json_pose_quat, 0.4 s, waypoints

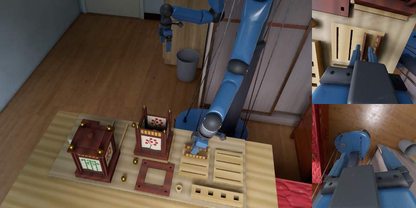R 310 -225 983, 0 0 -100, 0 -100 0, 94. L 406 449 851, 21 -12 -97, -51 -86 0, 22. Base. Camera 814 1092 1940, -22 -65 -72, -95 32 0
{"right": {"position": [0.310, -0.225, 0.983], "rotation": [0.001, 1.000, 0.001, 0.002], "gripper": 0.094}, "left": {"position": [0.406, 0.449, 0.851], "rotation": [0.033, 0.957, -0.262, 0.118], "gripper": 0.022}, "base": [0.000, 0.000, 0.000]}

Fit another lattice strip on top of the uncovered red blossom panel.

{"left": {"position": [0.405, 0.451, 0.810], "rotation": [0.032, 0.958, -0.261, 0.118]}, "base": [0.000, 0.000, -0.001]}
